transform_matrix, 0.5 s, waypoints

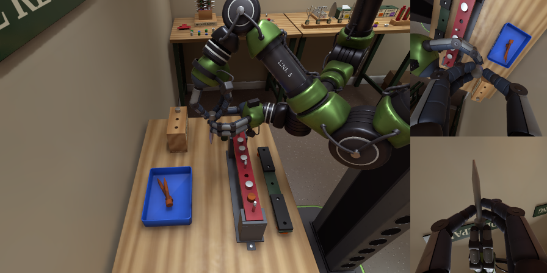R 497 -19 274, 95 30 -4, -30 96 0, 5, tips 0 -11 144, 12 11 146, -12 11 146. L 503 -16 318, 0 0 -100, 93 36 0, 12, tips 0 15 145, 12 -14 146, -12 -16 146. Base. Camera 513 455 684, 2 -72 -69, -100 1 -3
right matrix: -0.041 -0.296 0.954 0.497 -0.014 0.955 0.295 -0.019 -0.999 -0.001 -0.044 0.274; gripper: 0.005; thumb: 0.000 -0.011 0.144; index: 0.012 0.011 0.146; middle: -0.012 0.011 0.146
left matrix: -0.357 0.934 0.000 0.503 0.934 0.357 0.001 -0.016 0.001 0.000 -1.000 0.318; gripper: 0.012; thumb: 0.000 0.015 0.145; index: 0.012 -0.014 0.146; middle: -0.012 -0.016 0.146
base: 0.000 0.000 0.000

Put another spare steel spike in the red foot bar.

right matrix: -0.044 -0.294 0.955 0.497 -0.014 0.956 0.294 -0.019 -0.999 -0.001 -0.046 0.274; gripper: 0.000; thumb: 0.000 0.013 0.130; index: 0.012 -0.014 0.132; middle: -0.012 -0.014 0.132
left matrix: -0.357 0.934 -0.001 0.504 0.934 0.357 0.002 -0.017 0.002 -0.001 -1.000 0.317; gripper: 0.015; thumb: 0.000 0.016 0.145; index: 0.012 -0.015 0.146; middle: -0.012 -0.017 0.147
base: 0.000 0.000 0.001
